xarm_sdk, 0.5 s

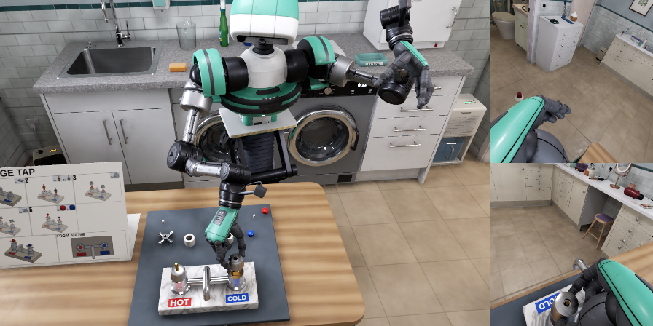R 648 -283 139, 35 20 -91, 49 -87 0, 22, tips 15 20 124, 14 70 125, 6 45 63, -10 43 56, -22 42 51. L 525 191 480, 43 -65 -63, -72 -67 19, 96, tips 15 12 123, 21 -106 124, 4 -106 125, -13 -107 122, -28 -104 102. Base. Camera 1210 -414 923, -75 22 -63, 28 96 -1
right.set_servo_cartesian([648.2, -283.3, 138.6, -179.8, -24.0, 29.2])
right.set_gripper_position(197)
right.move_thumb(14.9, 20.2, 124.1)
right.move_index(14.5, 69.8, 125.3)
right.move_middle(6.2, 45.2, 62.6)
right.move_ring(-10.0, 43.3, 55.6)
right.move_little(-21.8, 41.6, 50.9)
left.set_servo_cartesian([525.3, 191.4, 480.3, 163.1, -48.9, -34.4])
left.set_gripper_position(850)
left.move_thumb(15.0, 12.0, 123.1)
left.move_index(21.1, -105.6, 124.2)
left.move_middle(4.0, -106.2, 125.3)
left.move_ring(-12.6, -106.9, 121.5)
left.move_little(-28.1, -104.4, 102.2)
base.move(0.0, 0.0, 0.0)

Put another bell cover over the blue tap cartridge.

right.set_servo_cartesian([649.7, -285.7, 129.0, -179.8, -24.0, 29.2])
right.set_gripper_position(61)
right.move_thumb(16.2, 37.5, 120.2)
right.move_index(16.9, 52.7, 120.8)
right.move_middle(6.2, 44.4, 63.4)
right.move_ring(-10.1, 43.6, 55.4)
right.move_little(-21.3, 41.4, 51.6)
left.set_servo_cartesian([525.3, 191.5, 480.3, 163.1, -48.9, -34.4])
